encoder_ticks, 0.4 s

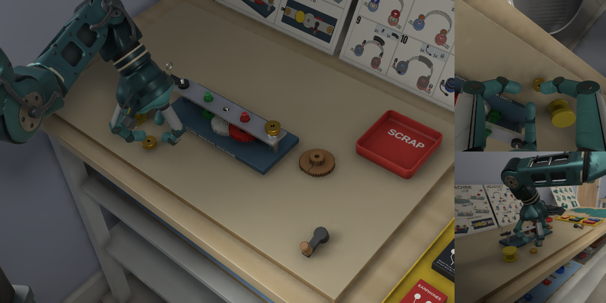R joints 12 8 81 -38 -102 -73, 380 -134 45, 0 -1 -100, 54 84 -1, 36, tips 0 -26 137, 23 13 136, -23 13 136. Torso joints 813. Base. Camera -441 -454 894, 67 16 -72, 13 -99 -9
2185,2144,2965,1610,886,1215,36,0,-26,137,23,13,136,-23,13,136,813,0,0,2048

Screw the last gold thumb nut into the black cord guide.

2154,2146,2947,1625,867,1263,35,0,-26,137,23,13,136,-23,14,136,813,0,0,2048
